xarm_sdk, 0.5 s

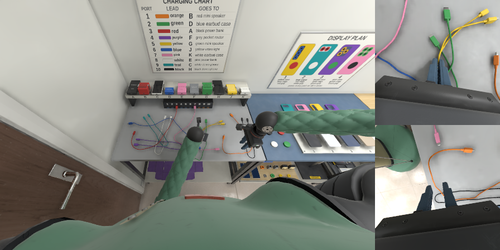R 400 -366 909, 2 14 -99, 99 -16 0, 25. L 555 -171 817, 48 -29 -83, -52 -85 -1, 3. Base. Head -9 54. Camera 129 -19 1550, 57 -9 -81, -16 -99 0
right.set_servo_cartesian([399.5, -365.8, 908.8, -179.9, -8.0, 80.5])
right.set_gripper_position(190)
left.set_servo_cartesian([555.1, -171.2, 816.9, -179.6, -34.2, -31.6])
left.set_gripper_position(23)
base.move(0.0, 0.0, 0.0)
head.move(-9.4, 54.3)

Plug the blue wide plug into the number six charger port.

right.set_servo_cartesian([492.7, -325.1, 920.0, -180.0, -9.6, 80.6])
left.set_servo_cartesian([555.6, -171.3, 816.8, -179.7, -34.2, -31.6])
left.set_gripper_position(0)
